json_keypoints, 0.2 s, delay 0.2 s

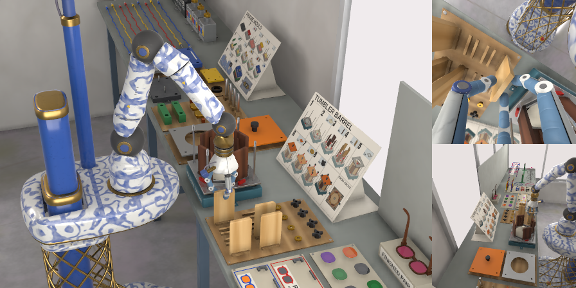R 329 -167 123, 0 0 -100, 1 100 0, 31, tips 0 -23 147, 20 12 147, -21 12 146. Base. Camera -224 -1748 1349, 27 80 -53, 95 -32 0
{"arm": {"points": [329.4, -167.3, 243.0, 329.2, -192.9, 123.0, 329.6, -141.5, 123.0], "thumb": [0.0, -23.3, 146.6], "index": [20.4, 11.8, 146.8], "middle": [-20.7, 12.4, 146.3]}, "base": [0.0, 0.0, 0.000]}

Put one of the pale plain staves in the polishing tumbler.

{"arm": {"points": [329.5, -167.2, 242.8, 329.4, -179.4, 122.8, 329.6, -154.9, 122.8], "thumb": [0.0, -14.9, 146.6], "index": [12.3, 7.0, 146.8], "middle": [-15.4, 8.7, 146.4]}, "base": [0.0, 0.1, 0.000]}
